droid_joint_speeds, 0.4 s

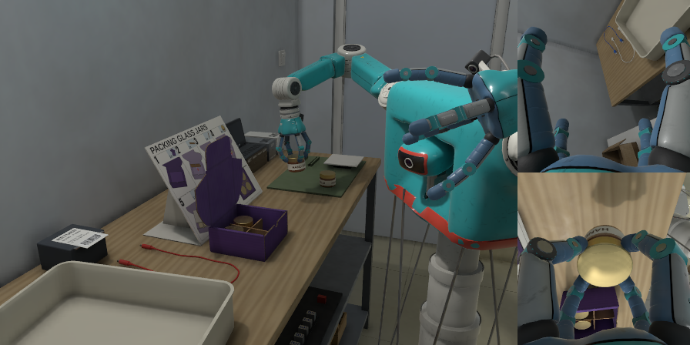R joints 42 105 -46 124 107 -80 -69, 305 -433 161, -10 7 -99, -20 98 9, 48, tips 0 -30 123, 32 0 123, 0 32 123, -30 0 123. L joints 9 72 53 129 -90 84 -92, 367 432 448, 89 -27 -37, -39 -86 -32, 126, tips 0 73 123, 73 0 123, 0 -73 123, -73 0 123. Torso joints 468. Base. Camera 629 925 584, -14 -94 -32, -99 16 -3

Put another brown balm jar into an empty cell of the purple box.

[0.53, -0.91, -0.13, -0.12, -0.28, -0.45, 0.75, 0.73, 0.000, 0.000, 0.000, 0.000, 0.000, 0.000, 0.000, 0.000, 0.000, 0.000, 0.000, 0.000, 0.00, 0.00, 0.00, 0.00, 0.00, 0.00, 0.00, 0.00, 0.000, 0.000, 0.000, 0.000, 0.000, 0.000, 0.000, 0.000, 0.000, 0.000, 0.000, 0.000, 0.001, 0.000, 0.000, 0.000]
